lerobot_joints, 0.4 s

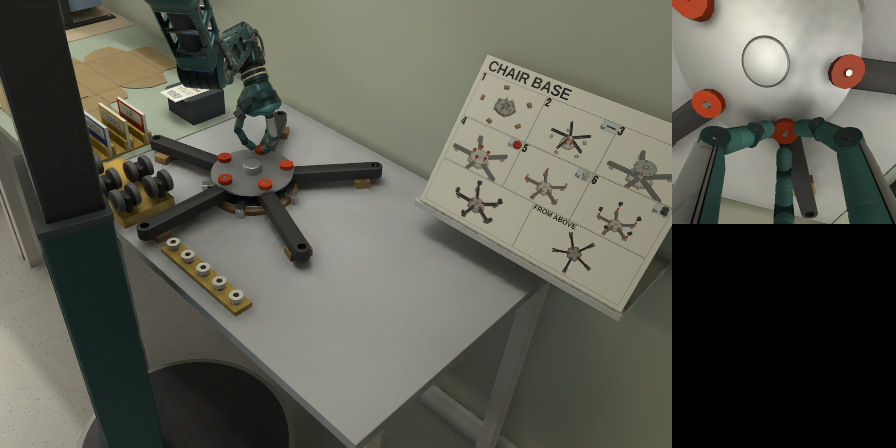R joints -53 24 62 -30 -113 -50, 347 272 859, 0 0 -100, -14 99 -1, 29, tips 0 -21 151, 19 11 152, -22 13 153. Torso joints 809. Base. Camera -169 -935 1640, 41 67 -61, 87 -50 4
{"j1.pos": -53.2, "j2.pos": 23.8, "j3.pos": 61.6, "j4.pos": -29.9, "j5.pos": -113.2, "j6.pos": -49.8, "grip.pos": 20, "thumb_x.pos": 0.0, "thumb_y.pos": -21.4, "thumb_z.pos": 150.9, "index_x.pos": 18.7, "index_y.pos": 10.8, "index_z.pos": 151.8, "middle_x.pos": -22.1, "middle_y.pos": 12.8, "middle_z.pos": 152.5, "t1.pos": 809.2, "forward.pos": 0.0, "left.pos": 0.0, "turn_left.pos": 0.0}

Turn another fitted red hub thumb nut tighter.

{"j1.pos": -54.4, "j2.pos": 6.6, "j3.pos": 96.1, "j4.pos": -41.3, "j5.pos": -108.0, "j6.pos": -88.5, "grip.pos": 22, "thumb_x.pos": 0.0, "thumb_y.pos": -24.7, "thumb_z.pos": 152.2, "index_x.pos": 21.0, "index_y.pos": 11.8, "index_z.pos": 151.9, "middle_x.pos": -21.7, "middle_y.pos": 13.1, "middle_z.pos": 152.6, "t1.pos": 809.2, "forward.pos": 0.0, "left.pos": 0.0, "turn_left.pos": 0.0}
